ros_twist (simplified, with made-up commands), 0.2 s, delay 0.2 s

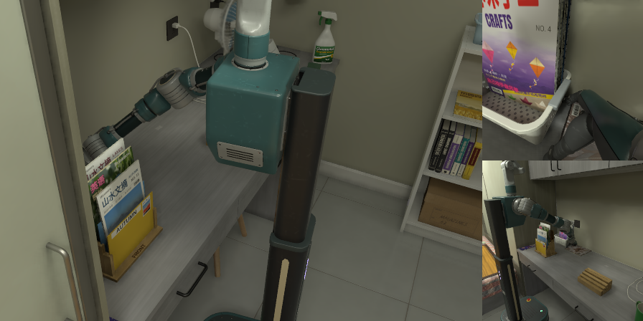R 682 -41 764, 9 54 -84, 100 -8 6, 96, tips 16 -13 123, 23 104 125, 8 106 125, -10 40 66, -21 39 59. Base. Camera -188 965 1808, 20 -79 -58, -96 -28 6

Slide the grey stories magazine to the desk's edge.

twist: {linear: {x: 0.001, y: -0.147, z: 0.002}, angular: {x: 0.04, y: -0.01, z: -0.38}}
gripper: {position: 0.096}
thumb: {thumb_x: 0.000, thumb_y: 0.000, thumb_z: 0.000}
index: {index_x: 0.000, index_y: 0.000, index_z: 0.000}
middle: {middle_x: 0.000, middle_y: 0.000, middle_z: 0.000}
ring: {ring_x: 0.000, ring_y: 0.000, ring_z: 0.000}
little: {little_x: 0.000, little_y: 0.000, little_z: 0.000}
cmd_vel: {linear: {x: 0.000, y: 0.000}, angular: {z: 0.00}}
